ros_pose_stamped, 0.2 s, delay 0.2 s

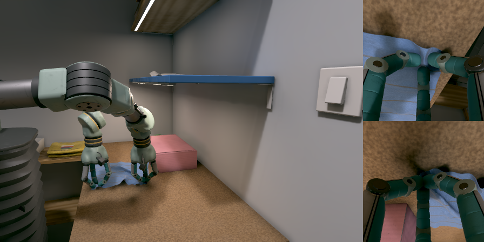R 577 -99 24, 12 23 -97, -68 72 8, 0, tips 0 -8 143, 7 3 143, -7 4 143. L 407 -46 11, 1 1 -100, -77 -64 -2, 11, tips 0 15 142, 10 -6 143, -12 -7 143. Base. Camera 355 -887 385, 42 89 -17, 90 -43 1
right_pose: {position: {x: 0.5765, y: -0.0989, z: 0.0243}, orientation: {x: -0.362, y: 0.923, z: 0.084, w: 0.098}}
right_gripper: {position: 0.0002}
right_thumb: {thumb_x: 0.0000, thumb_y: -0.0084, thumb_z: 0.1427}
right_index: {index_x: 0.0070, index_y: 0.0028, index_z: 0.1428}
right_middle: {middle_x: -0.0074, middle_y: 0.0038, middle_z: 0.1427}
left_pose: {position: {x: 0.4069, y: -0.0458, z: 0.0110}, orientation: {x: -0.905, y: 0.426, z: -0.003, w: 0.007}}
left_gripper: {position: 0.0109}
left_thumb: {thumb_x: 0.0000, thumb_y: 0.0148, thumb_z: 0.1422}
left_index: {index_x: 0.0104, index_y: -0.0062, index_z: 0.1425}
left_middle: {middle_x: -0.0117, middle_y: -0.0066, middle_z: 0.1425}
base: {forward: 0.0000, left: 0.0000, turn_left: 0.000}

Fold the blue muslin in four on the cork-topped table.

right_pose: {position: {x: 0.5771, y: -0.0991, z: 0.0237}, orientation: {x: -0.362, y: 0.923, z: 0.084, w: 0.098}}
right_gripper: {position: 0.0092}
right_thumb: {thumb_x: 0.0000, thumb_y: 0.0061, thumb_z: 0.1337}
right_index: {index_x: -0.0143, index_y: -0.0076, index_z: 0.1268}
right_middle: {middle_x: 0.0135, middle_y: -0.0079, middle_z: 0.1268}
left_pose: {position: {x: 0.4076, y: -0.0449, z: 0.0082}, orientation: {x: -0.905, y: 0.425, z: -0.003, w: 0.009}}
left_gripper: {position: 0.0292}
left_thumb: {thumb_x: 0.0000, thumb_y: 0.0236, thumb_z: 0.1467}
left_index: {index_x: 0.0202, index_y: -0.0113, index_z: 0.1462}
left_middle: {middle_x: -0.0200, middle_y: -0.0115, middle_z: 0.1463}
base: {forward: -0.0002, left: 0.0000, turn_left: 0.000}
